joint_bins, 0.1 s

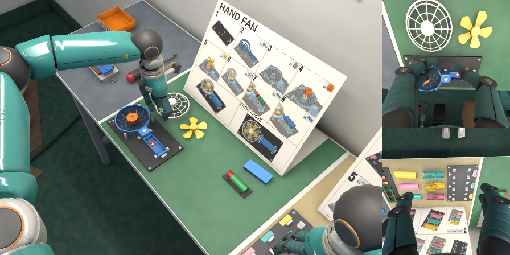R joints 125 65 -70 114 112 -96 -11, 423 -118 214, 0 0 -100, 0 100 0, 126, tips 0 -75 146, 12 74 147, -12 74 147. L joints 108 93 -89 91 -78 78 -74, 513 448 76, 1 1 -100, -7 -100 -1, 33, tips 0 25 145, 12 -24 147, -12 -24 146. Torso joints 395. Base. Camera 190 -123 814, 37 49 -79, 76 -65 -5

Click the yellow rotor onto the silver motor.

128 128 128 128 128 128 128 255 128 128 128 128 128 128 128 128 128 133 120 124 123 129 128 164 66 128 128 128 128 128 128 128 128 128 128 128 128 128
